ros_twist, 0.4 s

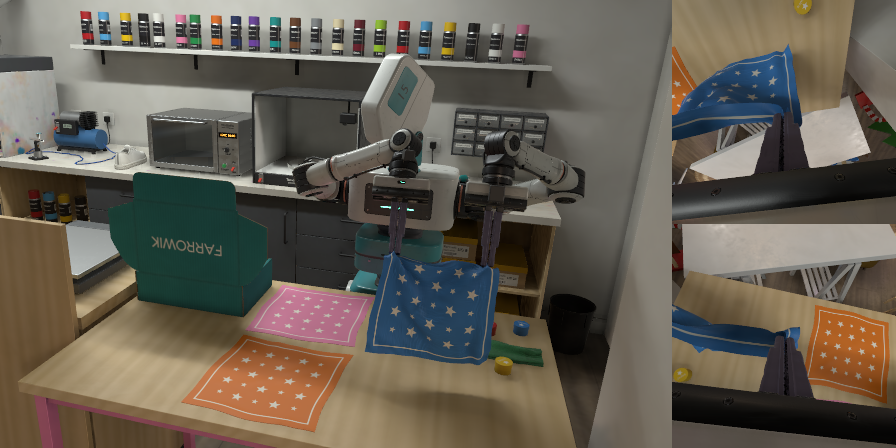R 568 62 315, 57 5 -82, 9 -100 0, 2. L 570 264 315, 42 0 -91, -1 100 -1, 2. Base. Camera 1704 224 747, -92 -24 -32, -27 96 4

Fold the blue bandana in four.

right_twist: {linear: {x: 0.014, y: 0.000, z: 0.071}, angular: {x: 0.00, y: 0.00, z: 0.00}}
right_gripper: {position: 0.000}
left_twist: {linear: {x: 0.013, y: 0.000, z: 0.072}, angular: {x: 0.00, y: 0.00, z: 0.00}}
left_gripper: {position: 0.000}
cmd_vel: {linear: {x: 0.000, y: 0.000}, angular: {z: 0.000}}
